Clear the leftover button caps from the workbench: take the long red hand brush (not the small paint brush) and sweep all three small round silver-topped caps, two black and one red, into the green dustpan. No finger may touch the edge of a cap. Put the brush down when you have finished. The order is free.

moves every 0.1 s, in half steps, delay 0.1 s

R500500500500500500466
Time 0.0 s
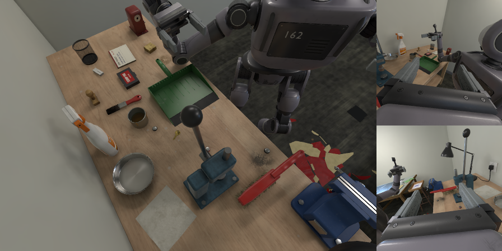C562 R495588370555506417417510446094e481653432 L605581343411507546546498589094e691632346

R517494490505496497500
R540482472513492494500
R562474454518488491500
R577474443523486489500
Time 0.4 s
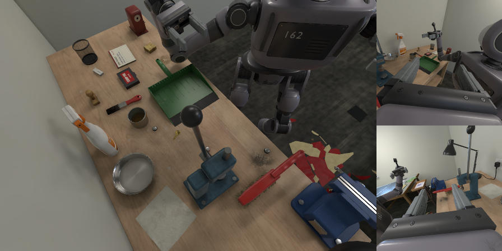C562 R501585366559510420419515443060e479650432 L604581343411507546546498589094e691632346

R579480438527490487500
R572490437530496488500
R559500443529502491500e471386536
R536508456523506493500e482404536
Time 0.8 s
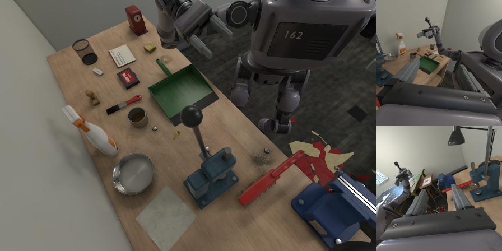C562 R517582353564521426425534444060e471632433 L604581343411507546546498589094e691632346

R522510467517508494500e493446508
R519510471513508496500e498484477
R523512469514508498500e502502448
R527522460521512499500
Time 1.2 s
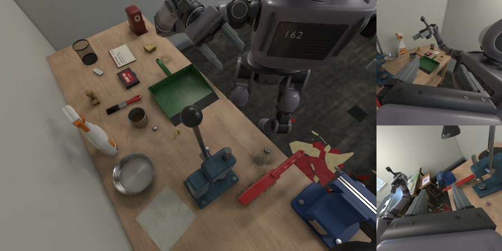C562 R523584345561529426423544453060e468618435 L604581343411507546546498589094e691632346

R529532450528516498500
R530538448530520499500
R528542451530524499500
R525544455529524499500
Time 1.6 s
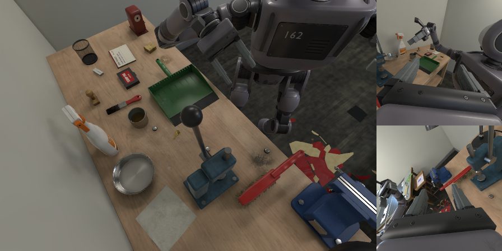C562 R529591335552543427419552473060e471619419 L604581343411507546546498589094e691632346

R521546456527524500500
R521548456526526503500
R520548459527526505500
R522548463527526505500
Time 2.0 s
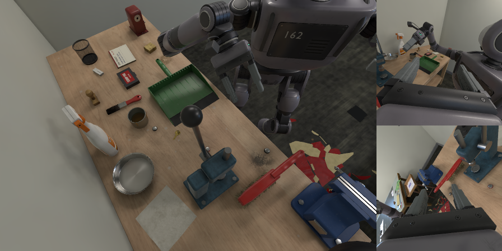C562 R534602325538559428416554500060e475618405 L604581343411507546546498589094e691632346

R523548465526526503500
R523550465525526506500
R526552465526526508500e538482446
R528550466524526508500e542480449 Le500500500
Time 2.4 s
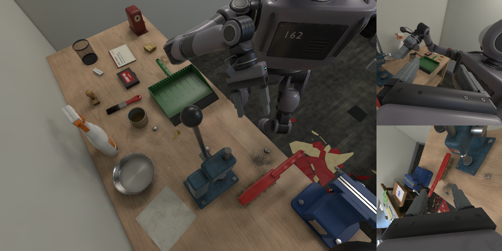C562 R539612317522573436417549527060e482616393 L604581343411507546546498589094e691632346

R530550470524528508500
R534552470524528508500
R537550471522526509500
R544550472521526512500
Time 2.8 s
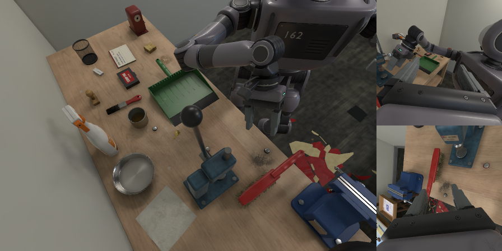C562 R546624310505585448422536551060e493613381 L604581343411507546546498589094e691632346

R550548474522526514500
R558548474522526514500e586480452
R564546476521524516500e595472457
R568542480519522517500e607468459
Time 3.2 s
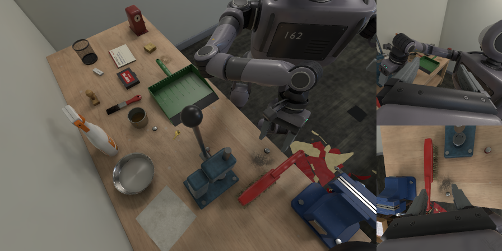C562 R557634305488592464432519571060e510610369 L604581343411507546546498589094e691632346

R571536481517522516500e612472470
R559530485513518514500e605484478
R544522490510512511500
R522510496
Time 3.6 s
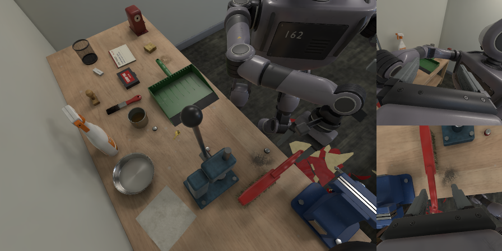C562 R571642301472594478442502581060e533604363 L605581343411507546546498589094e691632346

R508504498
hold
R500500500500500500500
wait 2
R498524481
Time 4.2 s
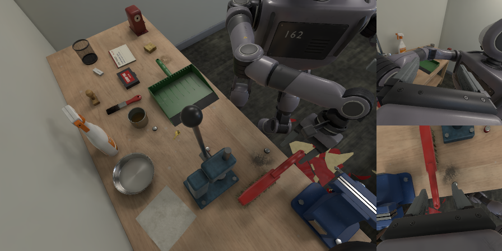C562 R573642301470593480443500582060e539604362 L605581343411507546546498589094e691632346

R496548464500502500500
R494558465
R492552475
R488546484
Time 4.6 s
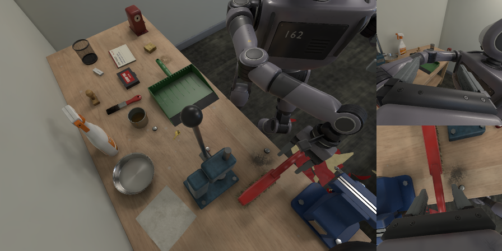C562 R571652295470593480444499583060e543608362 L605581343411507546546498589094e691632346

R489542490
R492524493
R496508497
hold
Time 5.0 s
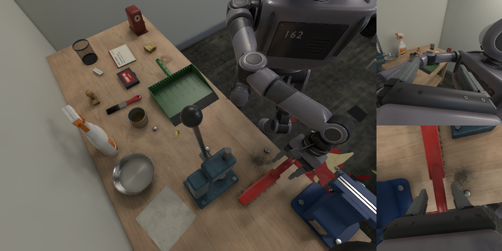C562 R569659292470593480444500583060e544612362 L604581343411507546546498589094e691632346

R501500502500500500460
R501500502500500500460
R500500500500500500460
R500500500500500500460
R500500500500500500474
